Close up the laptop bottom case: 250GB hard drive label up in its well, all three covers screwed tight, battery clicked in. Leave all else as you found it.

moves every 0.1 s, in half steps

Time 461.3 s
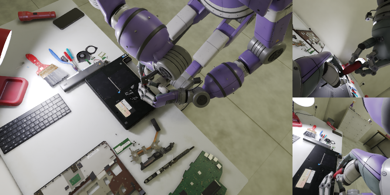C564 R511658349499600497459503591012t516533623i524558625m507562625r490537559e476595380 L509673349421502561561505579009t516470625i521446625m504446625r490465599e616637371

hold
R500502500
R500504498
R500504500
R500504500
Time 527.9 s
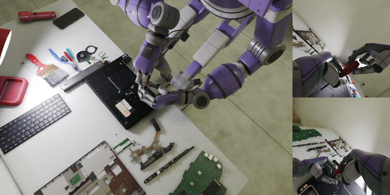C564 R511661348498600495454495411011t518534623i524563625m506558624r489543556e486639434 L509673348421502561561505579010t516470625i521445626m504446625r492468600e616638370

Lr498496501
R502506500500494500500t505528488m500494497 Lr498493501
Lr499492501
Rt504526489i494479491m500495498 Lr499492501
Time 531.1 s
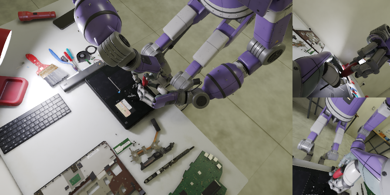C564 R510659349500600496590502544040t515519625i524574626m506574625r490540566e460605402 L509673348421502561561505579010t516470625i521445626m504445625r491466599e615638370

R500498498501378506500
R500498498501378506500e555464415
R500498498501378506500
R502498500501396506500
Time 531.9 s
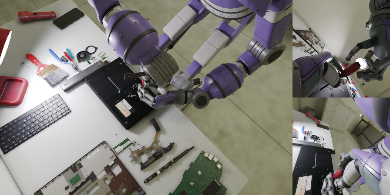C564 R511659348499600497493503600040t515519625i524574626m506574625r490540566e474597381 L509673348421502561561505579010t516470625i521445626m504445625r491466599e615638370

hold
hold
R502502496t500506500i500494500m500496501
R505502494t500512500i500488500m500490501
R505504494t500513500i500487500m500488500
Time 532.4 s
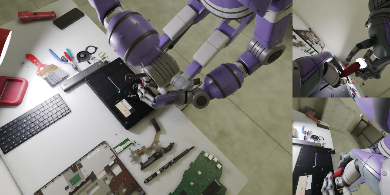C564 R511659348499600497493503600025t515527625i524566626m506568626r490540566e475597381 L509673348421502561561505579010t516470625i521445626m504445625r491466599e615638370

R504504496t500505499i499496499m500497499
R502504498500502498500t501518494i498491497m500492496r500500498
R500504500t503528487i497486494m499487493r500500497 Lr499499501
R500506500t503525489
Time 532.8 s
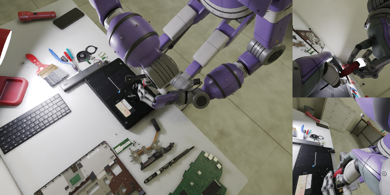C564 R511660347500600497494503600012t516535623i523561625m506564624r490540564e475597381 L509673348421502561561505579010t516470625i521445626m504445625r490466599e615638370

Rt503524490r500500497 Lr499498502
R500506500498502500500t503525489i498485495m500485495r500500497
R500506500t503529486i498483493m500484493
R500506500500502500500t504533483i498481492m500482492r500501497 Lr501498503
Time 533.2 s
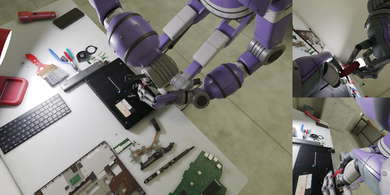C564 R512660347500600497495503600011t516535623i524560624m505563624r490540561e475598381 L509673348421502561561505579010t516470625i521445626m504445625r490465599e616638370

Rt504535481i497481492m500481491
Rr500501497
Rt504533482i496483493r500501497 Lr500499502
Rt503532484i497483493m498482492 Lr500499501
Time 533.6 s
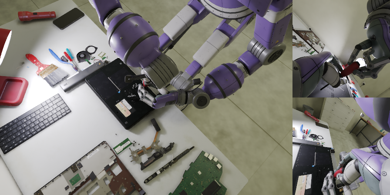C564 R512660347500600497495503600011t516536622i524560624m507564624r490542557e475598381 L509673348421502561561505579010t516470625i521445626m504445625r491465600e616638370

Rt503530485i497484493m498483492r500501499 Lr499500500
Rt503528487i496486494m499484493r500501499
Rt503526488i497487495 Lr499500500
Rr500496502 Lr499500500
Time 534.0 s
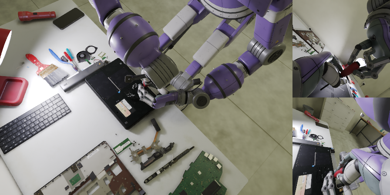C564 R512660347500600497495503600011t515536622i524560624m505564624r490543556e475598381 L509673348421502561561505579010t516470625i521445626m504445625r490466599e616638370

hold
Rt503525489r500496502
Rr500498501 Lr501499501
hold
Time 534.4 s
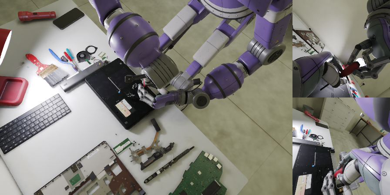C564 R512660347500600497495503600011t516536623i524559624m505563624r490538558e475598381 L509673348421502561561505579010t516470625i521445626m504445625r490466599e615638370

Lr501499502
Lr501499503
hold
Lr500499503
Lr498498502
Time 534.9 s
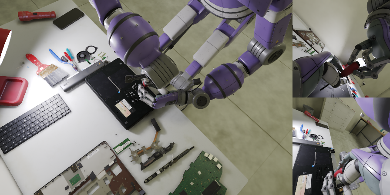C564 R512660347500600497495503600011t516536623i525559624m505564624r490537558e475598381 L509673348421502561561505579010t516470625i521445626m504445625r492466600e616638370

hold
Lr498497501
Lr499497500
Lr500498500
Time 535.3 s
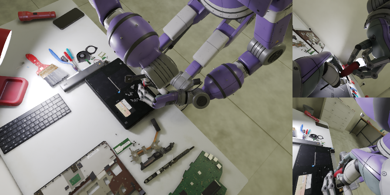C564 R512660347500600497495503600011t516536623i524559624m505563624r490537558e475598381 L509673348421502561561505579010t516470625i521445626m504445625r489464599e616638370

L502500500
R500504500 L506500499r501501501
R500496500 Lr502503502
R498488500 L500500500r501502500
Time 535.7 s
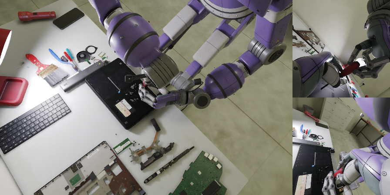C564 R512660347500600497495503600011t516535623i524559624m505563624r490537558e475598381 L510673348421502561561505579010t516470625i521445626m504445625r490465600e616637370

R491488505 L491500505
R483496510e481490510 L483500510
R470500519e470488519 L470500517
R455500528500500498500e457480526 L457500526
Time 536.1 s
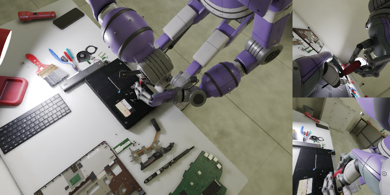C564 R507659350500600497495503600011t516535623i525559624m505563624r490537558e471596383 L505673351421502561561505579010t516470625i521445626m504445625r491466600e614638371

R442498534500500496500e449466531 L444500535
R436500538e444456535 L438502540
R432500541500500496500e445466543 L434500542
R429500543e448480553 L432500541
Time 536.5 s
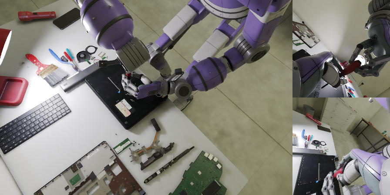C564 R493659359503600497495504600011t516535623i525559624m505563624r490537558e460588391 L491673359421501561561505579010t516470625i521445626m504446625r491466600e605642375

R429498543500500496500e454486556 L432498541
R432500541e460488554 L434500542
R440500534502500498500e469492545 L442500536
R449500529502500498500e474492540 L451500531
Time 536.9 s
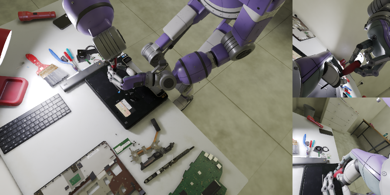C564 R481659366504600497495503600011t516535623i525559624m505563624r490537558e451586402 L479673367421502561561505579010t516470625i521445626m504446625r491466600e594644379

R464500522e483492528 L466500521
R476500516 L477500514
R489500507 L489500507
hold
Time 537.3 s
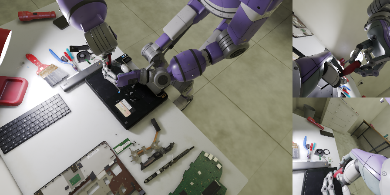C564 R475659370505600497495503600011t516535623i525559624m505563624r490537558e449585407 L474673370421502561561505579010t516470625i521445626m504446625r491466600e590644380

hold
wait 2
R496500500 L498500500
R494500499 L494500497
hold
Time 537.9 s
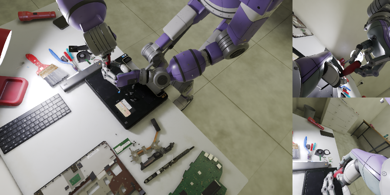C564 R474659370505600497495503600011t516535623i525559624m505563624r490537558e449585407 L473673370421502561561505579010t516470625i521445626m504446625r491466600e589644380

hold
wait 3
R502500498 L502502500
R502502498
R502504498 L502500500
